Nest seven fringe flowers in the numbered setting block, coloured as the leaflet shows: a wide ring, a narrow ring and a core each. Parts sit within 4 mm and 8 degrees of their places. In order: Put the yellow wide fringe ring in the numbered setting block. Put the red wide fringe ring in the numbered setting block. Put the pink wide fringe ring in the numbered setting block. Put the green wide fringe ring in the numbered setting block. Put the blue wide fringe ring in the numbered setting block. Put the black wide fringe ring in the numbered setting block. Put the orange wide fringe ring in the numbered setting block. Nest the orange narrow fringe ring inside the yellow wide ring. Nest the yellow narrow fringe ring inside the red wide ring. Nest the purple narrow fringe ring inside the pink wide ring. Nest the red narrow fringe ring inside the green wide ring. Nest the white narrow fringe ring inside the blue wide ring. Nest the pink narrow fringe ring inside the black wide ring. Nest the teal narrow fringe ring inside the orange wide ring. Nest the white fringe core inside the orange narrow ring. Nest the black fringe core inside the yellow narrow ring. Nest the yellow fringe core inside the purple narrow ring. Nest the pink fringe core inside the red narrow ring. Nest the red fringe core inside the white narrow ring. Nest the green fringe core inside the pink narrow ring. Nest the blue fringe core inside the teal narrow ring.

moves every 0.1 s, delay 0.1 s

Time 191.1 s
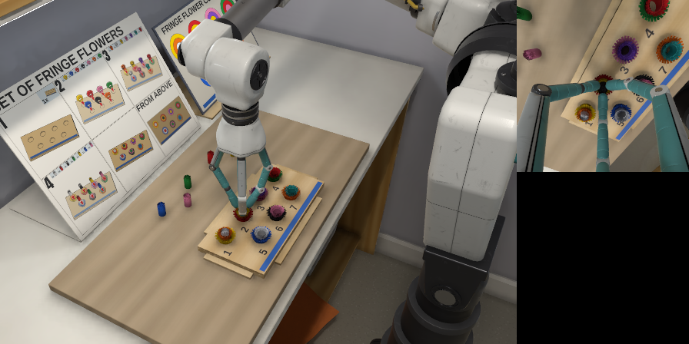C541 R497676421500600500589500454011t500488699i510506699m489506699e537585499

hold
Rt500502500i497498499m504498499
Rt500501500i499499500m501499500
Rt500499500i501500500m499500500
Ri501501500m499501500
Rt500498500i502501500m498501500
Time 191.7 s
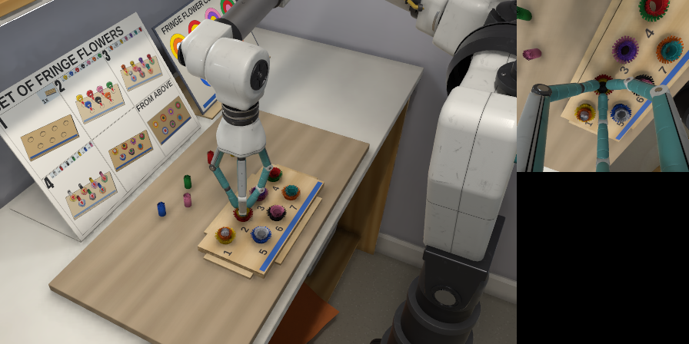C541 R498676421500600500589500454013t500487699i511506700m489507699e537585499

Rt500498500i502502500m498501500
Rt500496500i504502500m497502500
Ri503502500
Rt500498500m498501500
Rt500499500
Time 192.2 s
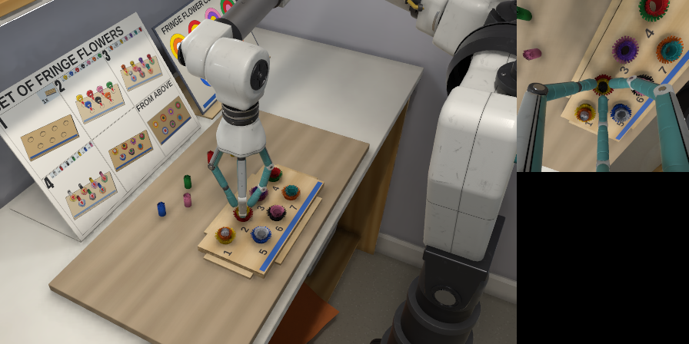C541 R497676421500600500589500454022t500483699i516509700m485509699e537585499

R500498500
R500491504
R499484512
R496481529
R494484546e533492525
R493489559
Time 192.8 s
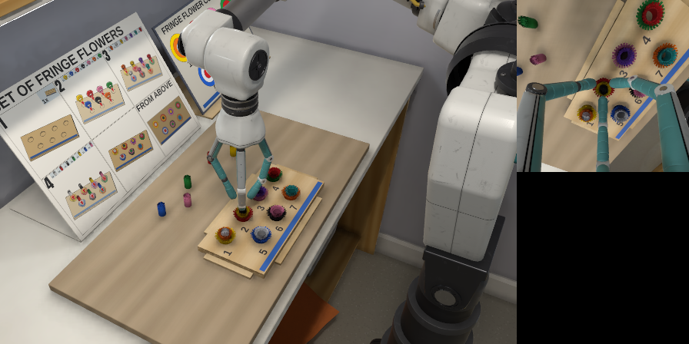C541 R497672425500600500589500454023t500482699i516509700m484509699e540584501

R492494566
R492498568
R492502568501500500500
R492506567
R493509564
